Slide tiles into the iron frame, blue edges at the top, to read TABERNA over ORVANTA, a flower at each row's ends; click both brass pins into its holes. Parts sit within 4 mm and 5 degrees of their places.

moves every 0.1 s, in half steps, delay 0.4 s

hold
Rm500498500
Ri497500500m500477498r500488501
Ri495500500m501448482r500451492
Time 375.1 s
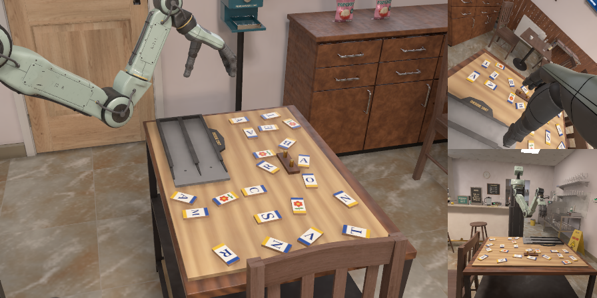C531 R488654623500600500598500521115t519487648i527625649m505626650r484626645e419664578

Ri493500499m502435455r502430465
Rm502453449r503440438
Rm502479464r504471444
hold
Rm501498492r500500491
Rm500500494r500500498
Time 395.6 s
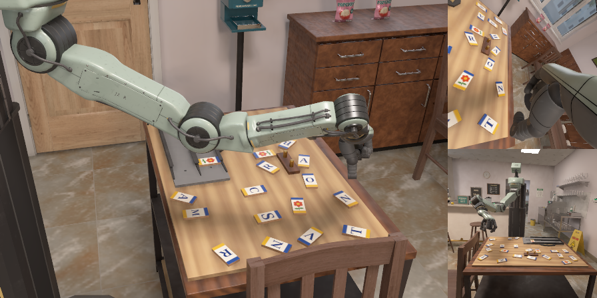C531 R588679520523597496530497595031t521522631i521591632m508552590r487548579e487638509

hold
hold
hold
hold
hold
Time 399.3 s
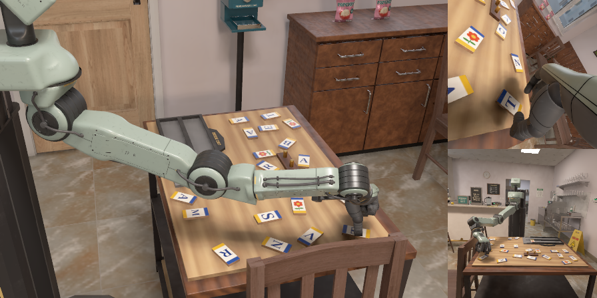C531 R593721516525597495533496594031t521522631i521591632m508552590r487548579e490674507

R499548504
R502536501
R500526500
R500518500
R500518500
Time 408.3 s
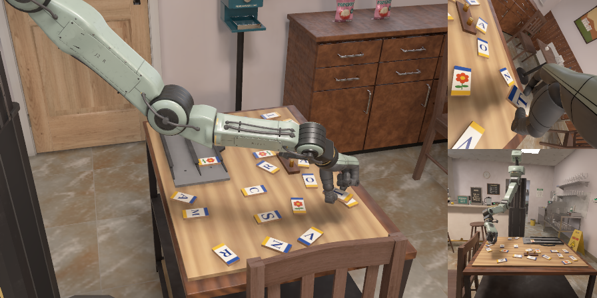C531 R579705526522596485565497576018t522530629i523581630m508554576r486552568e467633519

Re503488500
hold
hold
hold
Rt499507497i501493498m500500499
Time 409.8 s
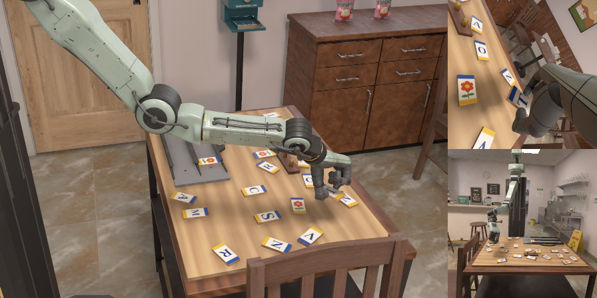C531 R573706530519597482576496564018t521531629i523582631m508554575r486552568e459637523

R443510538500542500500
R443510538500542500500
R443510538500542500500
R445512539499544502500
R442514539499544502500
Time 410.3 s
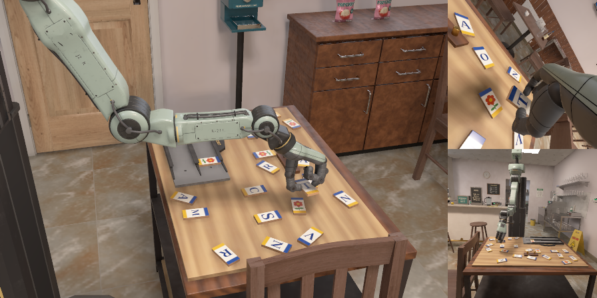C531 R555709541510597476596497527018t521531629i523582631m508554575r486552568e436650533

R440512543499546502500
R433514545499550502500t501506498
R428512549500554500500
R424514551502558501500
R421516554500560503500
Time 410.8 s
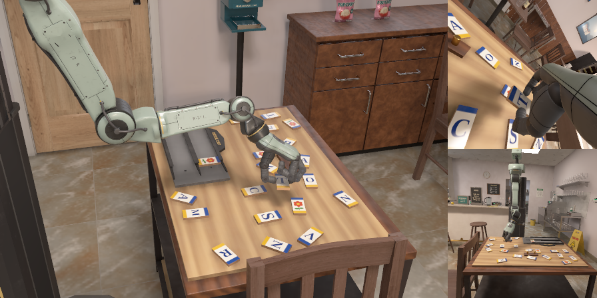C531 R539712551499597474599496485018t521531629i523582631m508554575r486552568e427653539

R420516556499560504500
R420516556499560504500
R420516556500562503500
R420518556502560504500
R424520551501558506500
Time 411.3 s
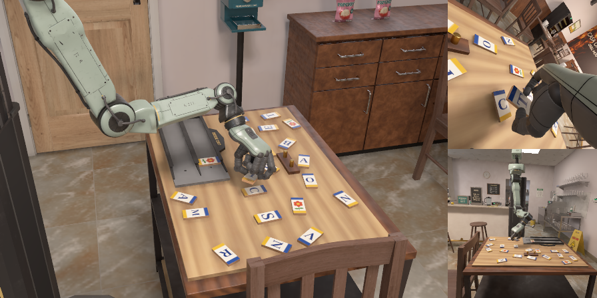C531 R519716564489597477580495440018t521530629i523582631m508554575r486552568e425653546

R436520545501550506500
R454516533502534504500
R472508519502520504500
hold
R498500503500502503500t501505498i501494498
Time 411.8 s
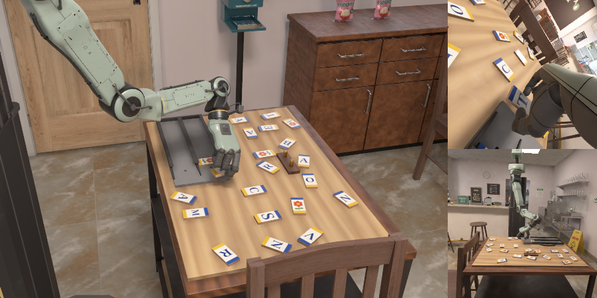C531 R497721579478597487536496407018t521530629i523582631m508554575r486552568e430648558

Rt501503498i501496498
Rt501502499i501497499m500500501
R500508500502502501500m500500502r500499501
R497520500r500499502
R496526502502502501500m500500502
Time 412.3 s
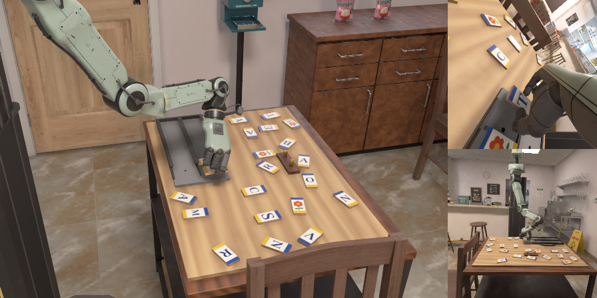C531 R492723583476597490523496403018t521530629i523582631m508554575r486552568e432646562

R498522506
R500514510i500495498
R497508515i500496498m500500499
R492504524m501500500
R489506539500500500500
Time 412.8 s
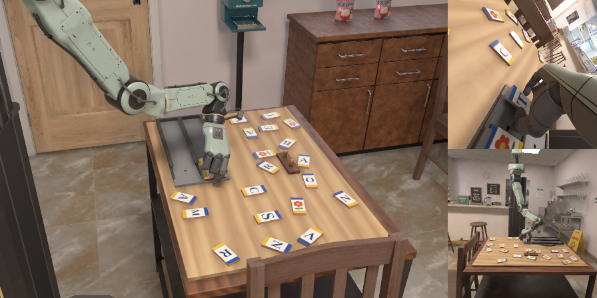C531 R491728583475596492522497402019t522530629i523582631m508554578r486551569e434645563

R488506551
R487506555i501495499
R487506555t500503499i501494499m499500499r500500499
R486506554t500504499e523450556
R489504546i501492499m500500498r500501498
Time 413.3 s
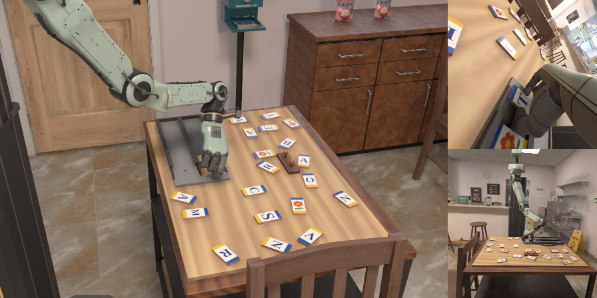C531 R490729592475597492522497402018t522531628i523582630m509554578r486551569e437640570

Rt501505499
R498504506t501504499
Rt501504499i501491497
Rt501505499
R500500500500500500500
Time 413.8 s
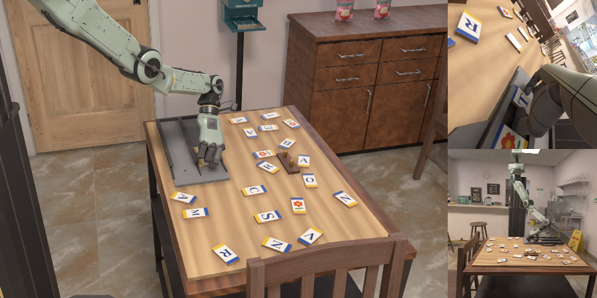C531 R487729603475596491522496402018t521531628i523584630m508554576r486552568e441630581

hold
hold
hold
R500500500
hold
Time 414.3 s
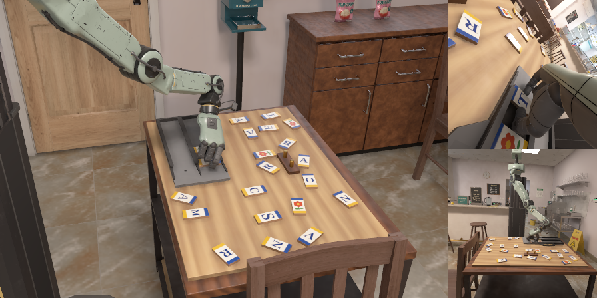C531 R487729603475597491521496402018t521531628i523583630m509554576r486552567e441631581

hold
hold
Rt501504499i501493498
R498502503t500501500i500498500
R496504505t500499500i500501500
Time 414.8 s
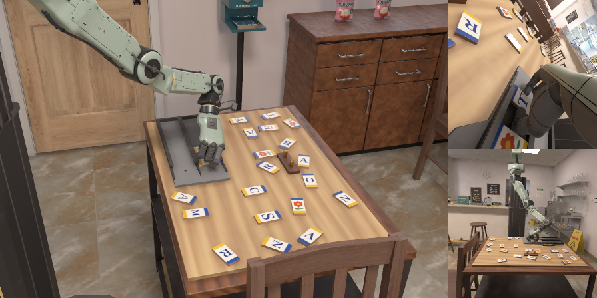C531 R487729603475597491521497402018t521531628i523583630m509554576r486552567e441631581

hold
Rt500498500
Ri500500499
Rt500496501i500502500
Rt500491502i499506501m500499504r500499503
Rt500489503i499507502m500499508r500497507
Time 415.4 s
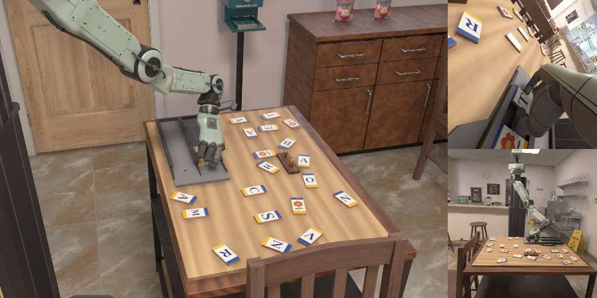C531 R487729603475597491521497402020t521530628i522585631m509554576r486552567e441631582

Rt500489504i499504502m499498509r500497508
Rt501492503m499500507r500498508
Rt501493503i499501501m499500506
Rm500501504r500500504
Rt502495503
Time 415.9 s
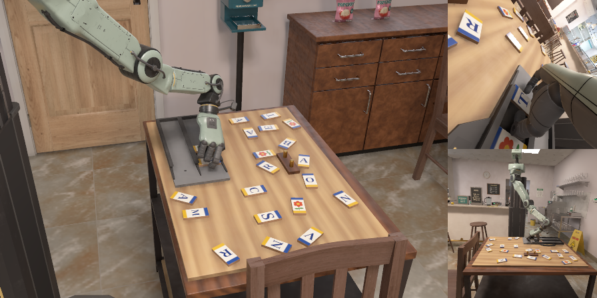C531 R487728604476597492521497402030t520522629i522591632m508552583r486549574e441631581

R498504499
R498496499
R500486497
R500480497i500499500
R502476494500498500500t500503499
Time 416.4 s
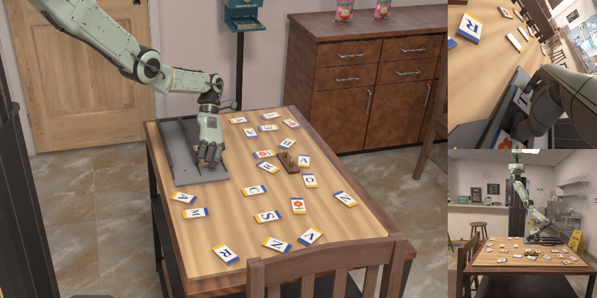C531 R487728604476597492521497402033t520520630i521591633m508553589r486548580e441631581

R518472481501488498500t499505498
R537470465501478496500
R560480447503466492500
R578494430505454489500
R586500422507450487500
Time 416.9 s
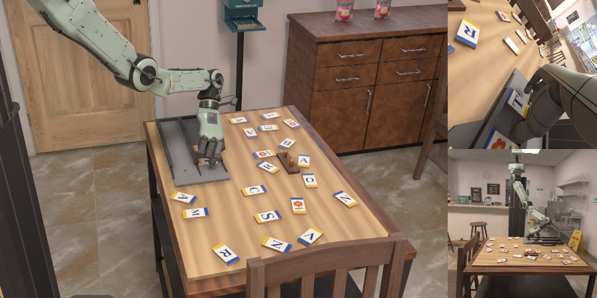C531 R488723603476597492524498403035t522518632i521591633m508553589r486549580e438635578

R590500420508448486500
R593500419509448487500
R592502421509448487500
R592502421511446488500
R590500420513448489500
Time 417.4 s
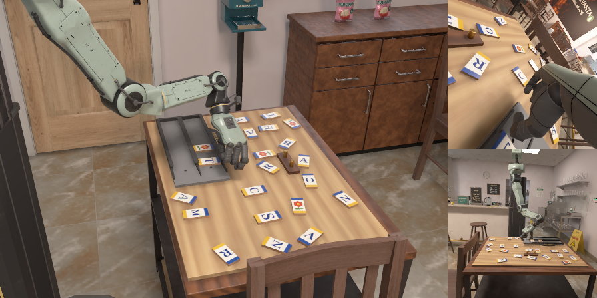C531 R510720584489599490562499422031t521521631i521591633m508553589r486549580e429648557

R585500426511452491500
R578502433510456493500
R572502438512460494500
R565506444511464495500
R563506447509466494500
